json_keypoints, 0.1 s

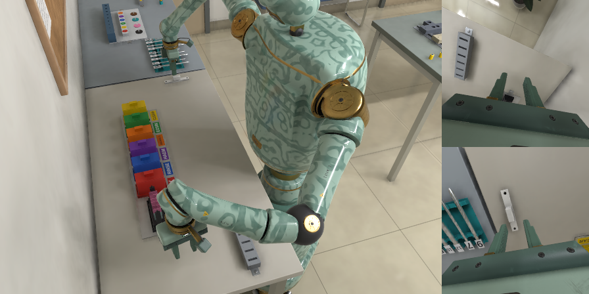R 204 -643 72, 1 0 -100, 16 99 0, 34. L 531 281 183, 0 0 -100, 100 0 0, 35. Base. Camera 669 751 1039, -32 -63 -71, -89 45 0
{"right": {"points": [202.7, -642.3, 191.8, 199.4, -669.5, 71.9, 208.3, -616.2, 71.7]}, "left": {"points": [531.4, 281.3, 302.7, 558.7, 281.3, 182.6, 503.3, 281.4, 182.8]}, "base": [0.0, 0.0, 0.000]}

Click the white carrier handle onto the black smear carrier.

{"right": {"points": [191.1, -652.8, 178.4, 187.6, -680.3, 58.5, 196.5, -626.9, 58.2]}, "left": {"points": [531.8, 281.3, 302.5, 559.0, 281.5, 182.4, 503.6, 281.5, 182.6]}, "base": [-0.1, 0.0, 0.000]}
